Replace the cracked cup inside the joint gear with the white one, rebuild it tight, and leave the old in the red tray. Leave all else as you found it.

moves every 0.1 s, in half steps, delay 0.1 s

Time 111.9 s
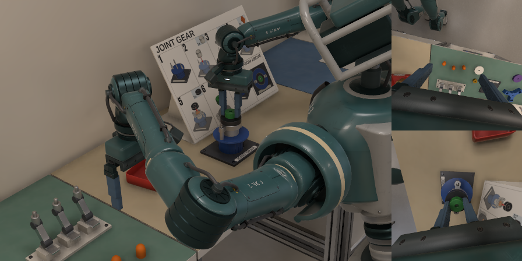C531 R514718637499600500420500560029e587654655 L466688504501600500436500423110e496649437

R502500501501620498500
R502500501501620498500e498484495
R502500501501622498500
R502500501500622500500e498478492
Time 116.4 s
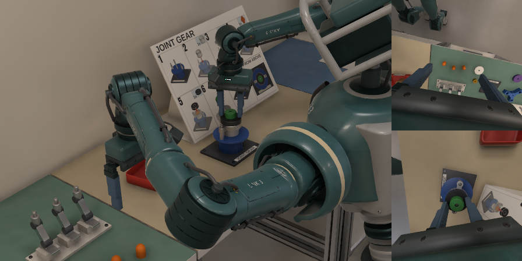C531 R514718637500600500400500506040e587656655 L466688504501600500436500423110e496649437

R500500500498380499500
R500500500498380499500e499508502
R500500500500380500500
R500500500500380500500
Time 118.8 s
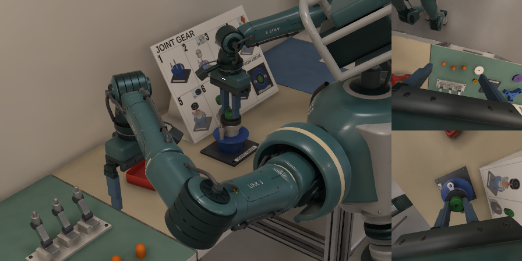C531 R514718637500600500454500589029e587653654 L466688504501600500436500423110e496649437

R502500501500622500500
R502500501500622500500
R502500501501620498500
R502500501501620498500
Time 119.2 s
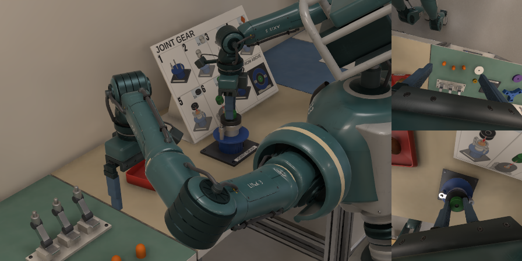C531 R514718637499600500540500592029e586649653 L466688504501600500436500423110e496649437

R502500501500620500500e497476489
R502500501500620500500
R502500501500622500500
R502500501500622500500
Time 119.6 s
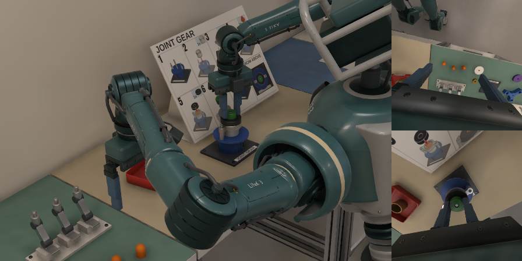C531 R514718637499600500599500515029e586645651 L466688504501600500436500423110e496649437

R502500501500620500500
R502500501500620500500e494476486
R502500501500620500500
R502500501500620500500
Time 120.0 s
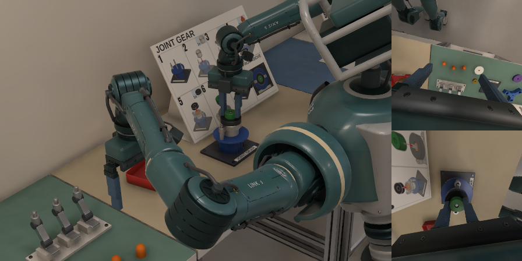C531 R514718637500600500581500442029e585640648 L466688504501600500436500423110e496649437

R501500503500612500500
R501500503500572500500
hold
R501500503500504500500
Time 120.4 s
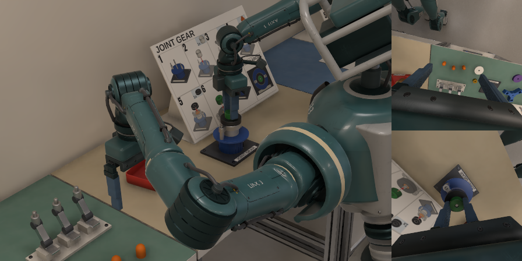C531 R514718637500600500539500408029e584637646 L466688504501600500436500423110e496649437

hold
R501500503500500500511
hold
hold
hold
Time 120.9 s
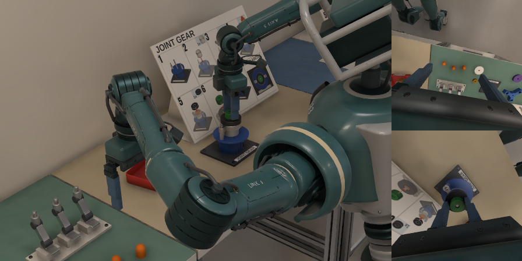C531 R514719637500600500539500408040e584637646 L466688504501600500436500423110e496649437

R499500497500490500500
R499500497500450500500
R500500500500406500500
R500500500500384500500e504520514
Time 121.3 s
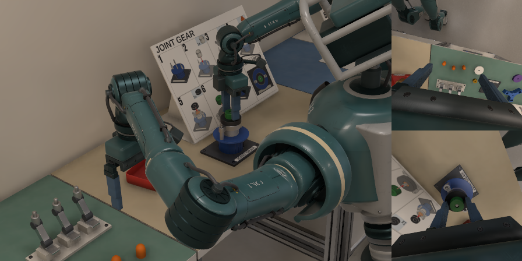C531 R514718637500600500569500427040e585640648 L466688504501600500436500423110e496649437

R500502500500380500500
R500500500500380500500
R500500500500380500500
R500500500500380500500
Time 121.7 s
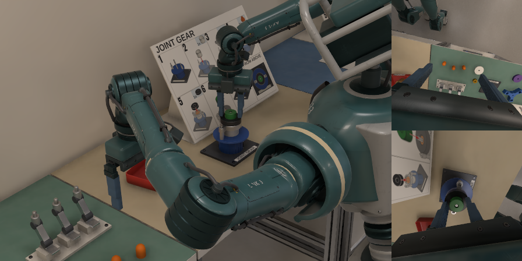C531 R514718637500600500600500496040e586645651 L466688504501600500436500423110e496649437

R500502500500380500500e501516507
R500500500500380500500
R500498500500380500500
R500500500500382500500
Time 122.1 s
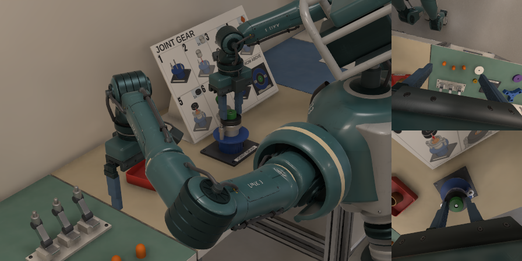C531 R514718637500600500557500582040e586649652 L466688504501600500436500423110e496649437

R500502500500382500500
R498502499500380500500e502514505
R500500500500380500500
R500500500498380499500
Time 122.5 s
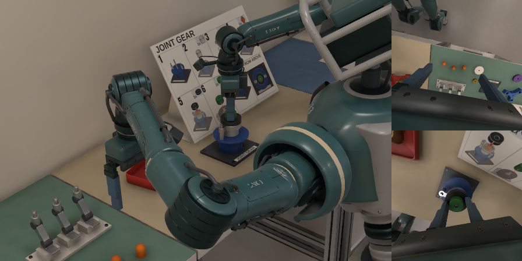C531 R514719637500600500484500599040e587652654 L466688504501600500436500423110e496649437

R500500500498380499500
R500500500500380500500e501508503
R500500500499388502460
R500500500500428500500
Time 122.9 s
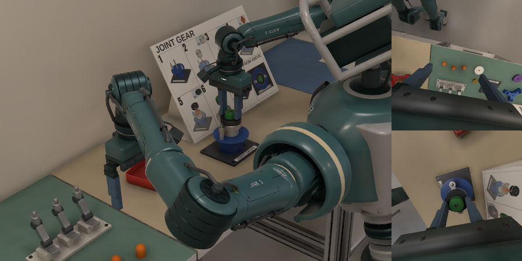C531 R514719637500600500413500550040e587655655 L466688504501600500436500423110e496649437

hold
R501500498500496500500
R501500498500508500500
R501500498500544500500
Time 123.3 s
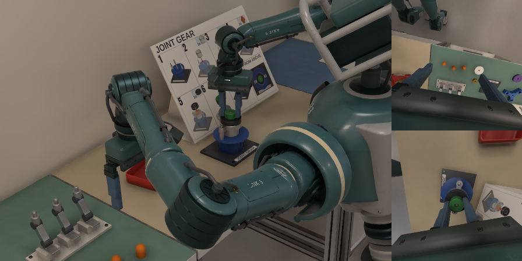C531 R514719637500600500405500532030e587655655 L466688504501600500436500423110e496649437

R501500498500584500500
R500500500500604500500e500486496
R500500500500608500500
R500500500500608500500
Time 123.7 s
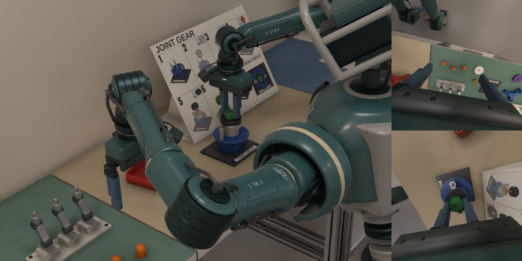C531 R514719637500600500440500580030e587653654 L466688504501600500436500423110e496649437

R500500500500608500500
R500500500500608500500e498484495
R500500500500608500500
R499500502500608500500
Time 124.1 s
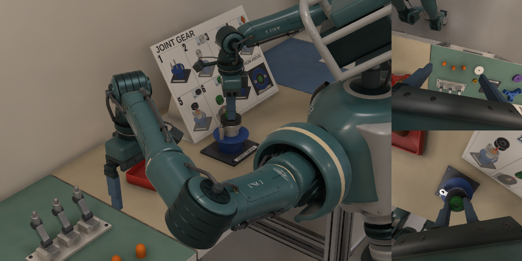C531 R514719637500600500525500597030e587650653 L466688504501600500436500423110e496649437

R499500502500608500500e498480492
R499500502500608500500
R499500502500608500500
R501500503500608500500
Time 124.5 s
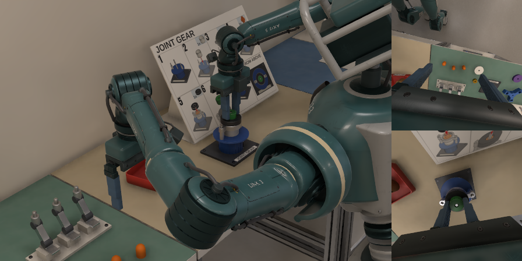C531 R514719637500600500586500550030e586647652 L466688504501600500436500423110e496649437

R501498503500606500500
R501498503500596500500e497480489
R502498501501584498500
R502500501501568498500
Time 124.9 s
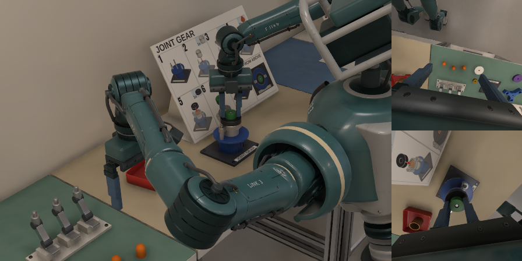C531 R514719637499600500599501490030e585643650 L466688504501600500436500423110e496649437

R502500501500556500500
R502500501500546500500
R500500500500536500500
R500500500500522500500
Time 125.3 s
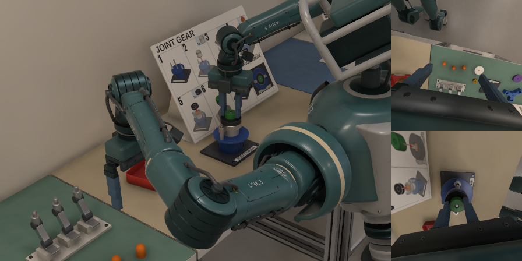C531 R514719637500600500589500454030e585641649 L466688504501600500436500423110e496649437

hold
hold
R500500500500536500500
R500500500500564500500
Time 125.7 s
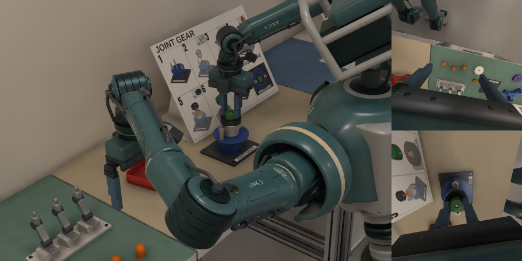C531 R514719637500600500581500441030e585641648 L466688504501600500436500423110e496649437

R500500500500550500500
hold
hold
hold
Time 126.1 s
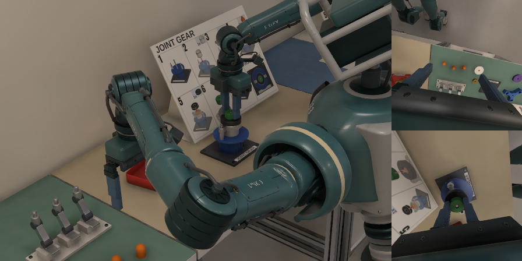C531 R514719637500600500567500426030e585640648 L466688504501600500436500423110e496649437

R500498500500530500500
R500498500500552500500
R498498499500540500500
R499500502500516500500
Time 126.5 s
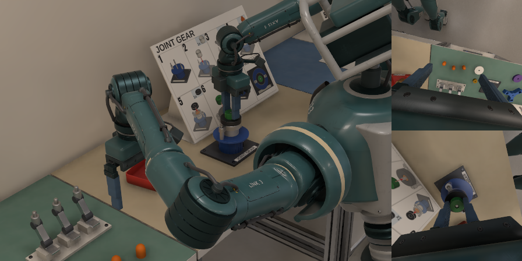C531 R514719637500600500549500413030e584638647 L466688504501600500436500423110e496649437

hold
hold
R499500502500500500514
hold
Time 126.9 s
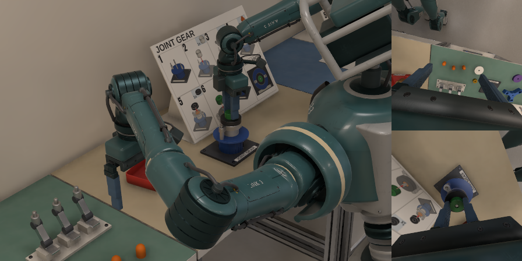C531 R514719637500600500546500411030e584638647 L466688504501600500436500423110e496649437

hold
hold
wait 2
R501490498
R501472498e505482491
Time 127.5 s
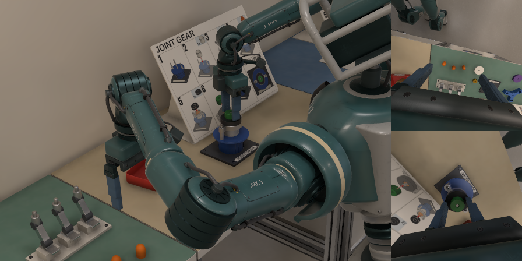C531 R514718637500600500546500411044e585638647 L466688504501600500436500423110e496649437

R507454499500492500539
R520442501500478500500
R540446501500456500540
R563460502500434500540
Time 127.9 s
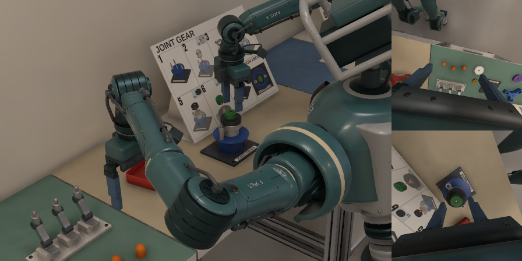C531 R519707637500600500560500420065e591634647 L466688504501600500436500423110e496649437

R575472499500420500540
R577478500500416500532
R564482500500428500527
R545488501499450497500
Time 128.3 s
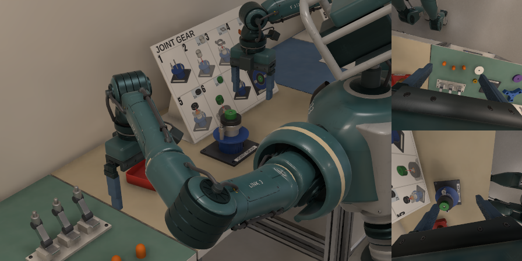C531 R534702637499600500594501466101e608636651 L466688504501600500436500423110e496649437

R525494500499472497500
hold
hold
hold
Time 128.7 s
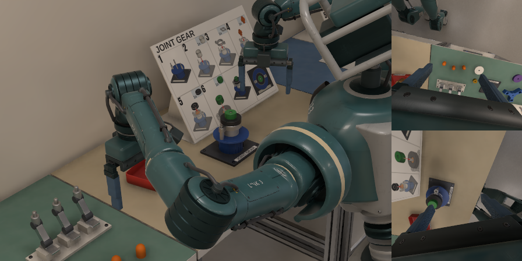C531 R537701637500600500598500478110e610637652 L466688504501600500436500423110e496649437

hold
hold
hold
hold
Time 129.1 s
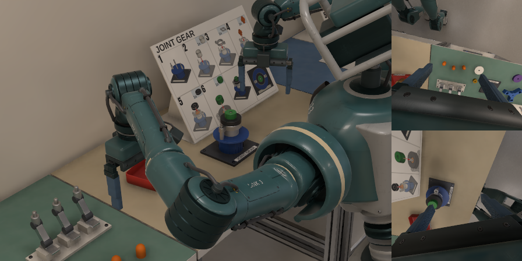C531 R537701637500600500597500478110e610637652 L466688504501600500436500423110e496649437

hold
hold
hold
